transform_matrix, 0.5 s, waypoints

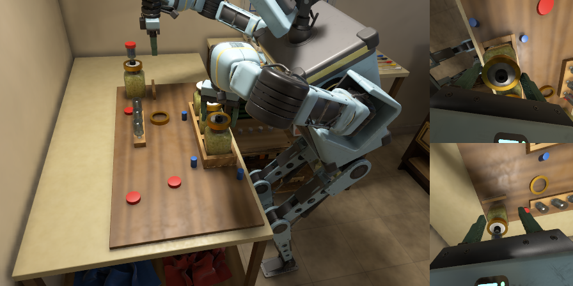R 546 -343 234, 1 0 -100, 1 100 0, 70. L 378 66 166, 1 0 -100, 89 -47 0, 86. Base. Camera 595 833 735, -20 -74 -64, -97 22 5
right matrix: -1.000 0.009 0.005 0.546 0.009 1.000 0.004 -0.343 -0.005 0.004 -1.000 0.234; gripper: 0.070
left matrix: 0.465 0.885 0.006 0.378 0.885 -0.465 0.004 0.066 0.007 0.004 -1.000 0.166; gripper: 0.086
base: 0.000 0.000 0.000

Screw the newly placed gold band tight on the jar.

left matrix: 0.519 0.855 0.007 0.378 0.855 -0.519 0.005 0.066 0.008 0.003 -1.000 0.166; gripper: 0.061
